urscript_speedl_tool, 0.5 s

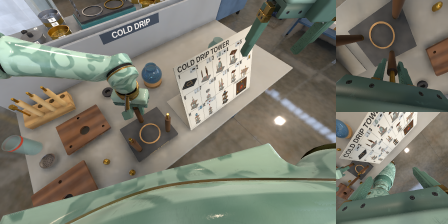R 234 193 262, 0 100 0, 100 0 7, 110. L -122 454 240, 0 100 -1, -100 0 10, 31. Base. Camera 1293, 0 89 46, 100 0 0

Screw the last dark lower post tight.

speedl(in_tool([0.000, 0.000, 0.000, 0.00, 0.00, 0.00]), a=5) # right
rq_move(0) # right
speedl(in_tool([0.000, 0.000, -0.001, 0.02, 0.01, -2.16]), a=5) # left
rq_move(183) # left
set_base([0.000, 0.000, 0.000])
